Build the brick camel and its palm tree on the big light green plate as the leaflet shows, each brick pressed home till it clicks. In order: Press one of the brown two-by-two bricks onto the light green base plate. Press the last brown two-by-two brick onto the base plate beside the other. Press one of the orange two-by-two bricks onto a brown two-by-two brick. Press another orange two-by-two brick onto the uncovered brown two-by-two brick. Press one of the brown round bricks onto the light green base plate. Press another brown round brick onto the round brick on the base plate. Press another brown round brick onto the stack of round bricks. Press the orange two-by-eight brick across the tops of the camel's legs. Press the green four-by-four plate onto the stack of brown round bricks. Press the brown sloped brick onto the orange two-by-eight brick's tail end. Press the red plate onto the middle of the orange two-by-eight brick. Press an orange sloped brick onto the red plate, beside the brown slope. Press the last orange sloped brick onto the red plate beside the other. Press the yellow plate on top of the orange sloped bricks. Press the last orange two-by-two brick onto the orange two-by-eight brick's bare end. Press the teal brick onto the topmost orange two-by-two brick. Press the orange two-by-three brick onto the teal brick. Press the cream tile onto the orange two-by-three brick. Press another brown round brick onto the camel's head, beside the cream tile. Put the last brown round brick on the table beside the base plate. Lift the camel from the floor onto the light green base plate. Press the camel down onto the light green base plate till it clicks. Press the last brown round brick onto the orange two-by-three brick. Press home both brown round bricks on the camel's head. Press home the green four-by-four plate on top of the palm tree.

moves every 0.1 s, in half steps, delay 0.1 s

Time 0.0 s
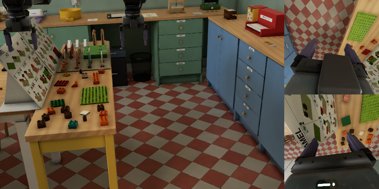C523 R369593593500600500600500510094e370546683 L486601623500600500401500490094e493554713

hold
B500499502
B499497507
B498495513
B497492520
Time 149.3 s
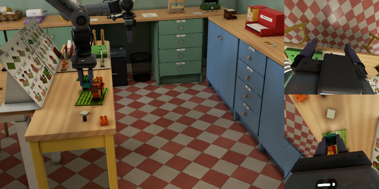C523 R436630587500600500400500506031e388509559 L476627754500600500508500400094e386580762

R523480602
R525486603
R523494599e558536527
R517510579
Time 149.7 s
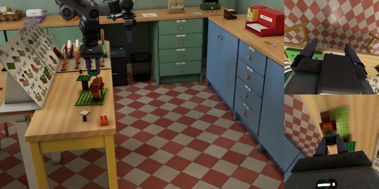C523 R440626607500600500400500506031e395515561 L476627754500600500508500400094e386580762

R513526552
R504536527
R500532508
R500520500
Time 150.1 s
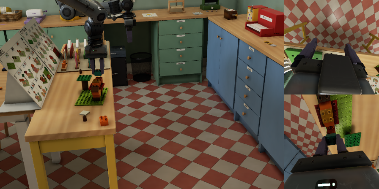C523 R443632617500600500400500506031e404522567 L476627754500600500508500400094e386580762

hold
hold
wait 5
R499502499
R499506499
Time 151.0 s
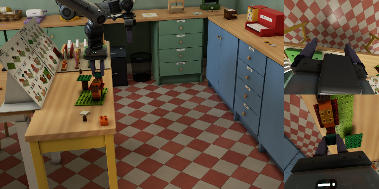C523 R443634617500600500400500506031e405523567 L476627754500600500508500400094e386580762

R500508500
R500514500
R500520500
R500522500
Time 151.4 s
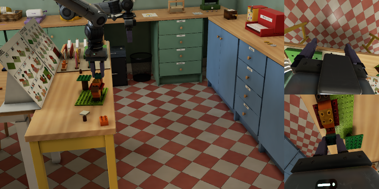C523 R442635616500600500400500506031e405524567 L476627754500600500508500400094e386580762

hold
R499512501
R499504501
R500502500
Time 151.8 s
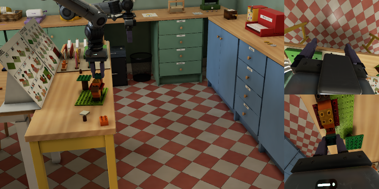C523 R442636616500600500400500506031e405524568 L476627754500600500508500400094e386580762

hold
hold
R500502500500498500510
R500502500500500500509
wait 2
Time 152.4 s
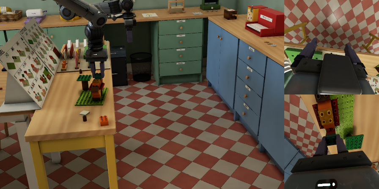C523 R443636616500600500400500505031e405524567 L476627754500600500508500400094e386580762

hold
hold
R500492500
R500478500
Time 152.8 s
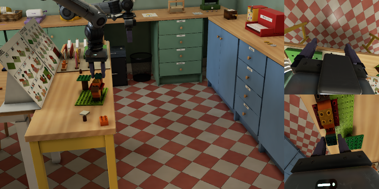C523 R442636616500600500400500506040e405524568 L476627754500600500508500400094e386580762

R500456497
R503436492500498500500
R506438475500496500500
R508458446499494501500
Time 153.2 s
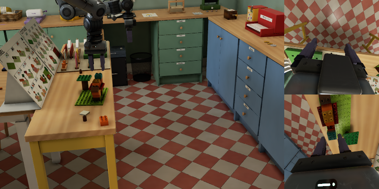C523 R443623614500600500400500504040e401518564 L476627754500600500508500400094e386580762

R512482422499494501503
R515504405500492500500
R515522400500490500500
R515530400500490500500
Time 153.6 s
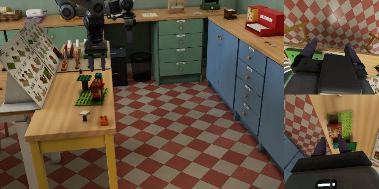C523 R446622597500600500400500499043e396513561 L476627754500600500508500400094e386580762

R515534400500492500500
R515538400500492500500
R515540402500490500500
R515540405499490499500
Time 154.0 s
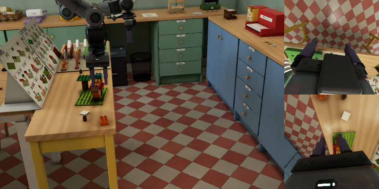C523 R449630574499600500400499492043e394513561 L476627754500600500508500400094e386580762

R515542405499492499500e521518510
R515546405500492500500
R518546411499492499500
R511548418499492499500
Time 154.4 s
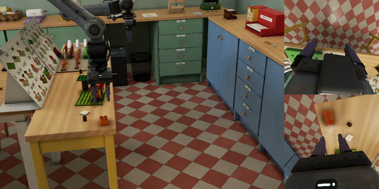C523 R453641550499600500401499484043e401520565 L476627754500600500508500400094e386580762

R508544435
R505534460500498500500
R503522483
R501510496
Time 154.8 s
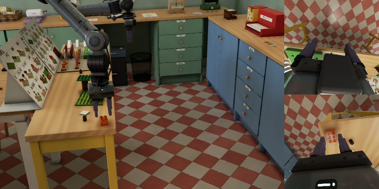C523 R455649541500600501402500481043e408529571 L476627754500600500508500400094e386580762

hold
hold
R500500500
R500504500
R500510500
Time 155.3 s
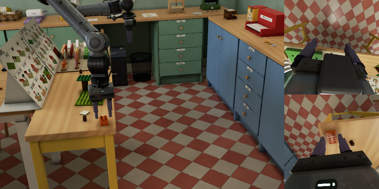C523 R454650540500600500402500481043e408529571 L476627754500600500508500400094e386580762

R500518500
R500526500
R500526500
R500520500
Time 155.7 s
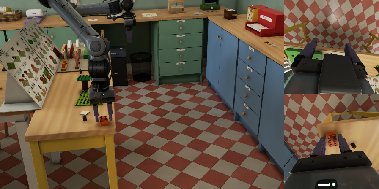C523 R455654541500600500402500481043e410533573 L476627754500600500508500400094e386580762

R500512500
hold
hold
R501500499499500499479
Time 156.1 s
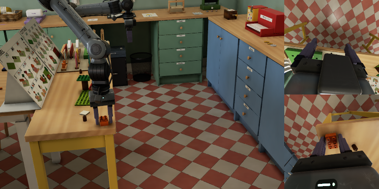C523 R454656541500600500402500481043e411536576 L476627754500600500508500400094e386580762

hold
R500500500500500500500
hold
hold
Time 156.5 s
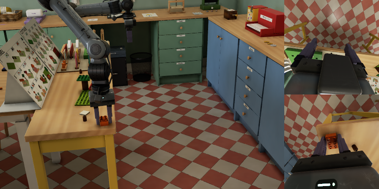C523 R455656541500600500402500481031e411535575 L476627754500600500508500400094e386580762

hold
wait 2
R499486501
R499470504
R496450516500502500500
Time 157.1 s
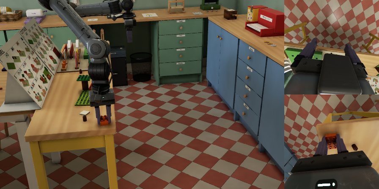C523 R455654541500600500402500481031e409532573 L476627754500600500508500400094e386580762

R495434537501504501500
R490434558501506501500
R488444578500506500500
R485456589500508500500
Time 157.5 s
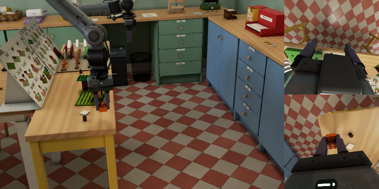C523 R453642548500600500401500484031e401521565 L476627754500600500508500400094e386580762

R485464595501508501500
R485470595501508501500
R485474595503508500500
R485478598503508500500
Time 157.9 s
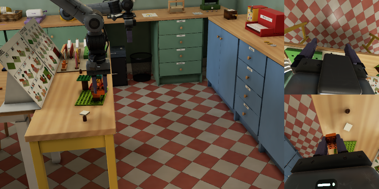C523 R450633569500600499400500490031e395515561 L476627754500600500508500400094e386580762

R485480598501510501500
R485480598500510500500e514502506
R485482598500508500500e518504507
R485486598501508501500
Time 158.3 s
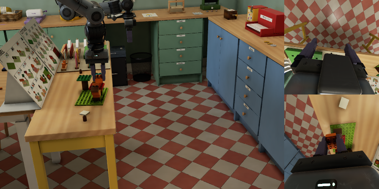C523 R446628593500600500400500498031e396514562 L476627754500600500508500400094e386580762

R484490596501508501500
R488496584500508500500
R489506565
R493514538501502501500
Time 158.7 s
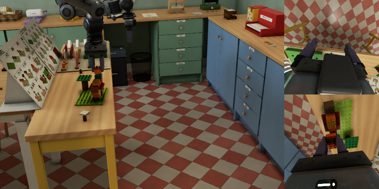C523 R443626613500600500400500504031e402520565 L476627754500600500508500400094e386580762

R499518513
R499512501
hold
R500500500
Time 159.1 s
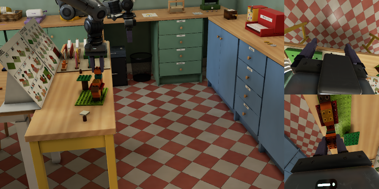C523 R442629617500600500400499505031e403522566 L476627754500600500508500400094e386580762

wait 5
R501502499
R501504499
R500506500
R499508501
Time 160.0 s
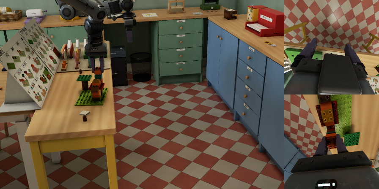C523 R443629616500600501400500505031e404522566 L476627754500600500508500400094e386580762

R500512500
R500520500
R500522500499500499500
R500520500
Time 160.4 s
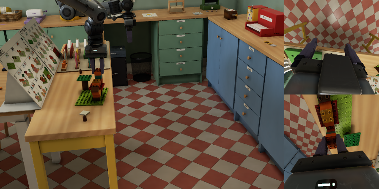C523 R443631616499600501400499505031e404522567 L476627754500600500508500400094e386580762

R499512501
R499504501
R500502500
hold
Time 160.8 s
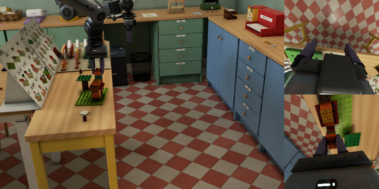C523 R443631616500600500400500505031e404523566 L476627754500600500508500400094e386580762

R500502500
hold
R500502500500500500510
R500502500500500500509
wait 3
